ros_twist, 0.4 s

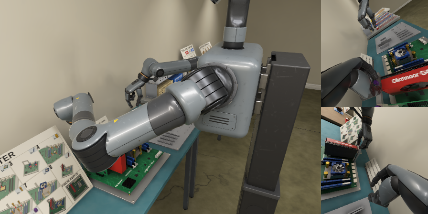R 533 -185 209, 0 0 -100, 74 67 0, 7, tips 16 30 124, 25 63 125, 6 44 74, -13 40 67. L 590 109 153, -1 2 -100, -27 96 2, 19, tips 17 -29 124, 25 -65 125, 6 -65 124, -13 -40 66. Base. Camera -32 741 702, 37 -83 -43, -91 -41 0

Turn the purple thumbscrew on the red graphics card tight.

right_twist: {linear: {x: 0.000, y: 0.000, z: 0.000}, angular: {x: 0.00, y: 0.00, z: 0.00}}
right_gripper: {position: 0.008}
right_thumb: {thumb_x: 0.000, thumb_y: 0.000, thumb_z: 0.000}
right_index: {index_x: 0.000, index_y: 0.000, index_z: 0.000}
right_middle: {middle_x: 0.000, middle_y: 0.000, middle_z: 0.000}
right_ring: {ring_x: 0.000, ring_y: 0.000, ring_z: 0.000}
left_twist: {linear: {x: 0.001, y: -0.004, z: 0.003}, angular: {x: -0.01, y: -0.01, z: 1.91}}
left_gripper: {position: 0.019}
left_thumb: {thumb_x: 0.000, thumb_y: 0.000, thumb_z: 0.000}
left_index: {index_x: 0.000, index_y: 0.000, index_z: 0.000}
left_middle: {middle_x: 0.000, middle_y: 0.000, middle_z: 0.000}
left_ring: {ring_x: 0.000, ring_y: 0.000, ring_z: 0.000}
cmd_vel: {linear: {x: 0.000, y: 0.000}, angular: {z: 0.000}}
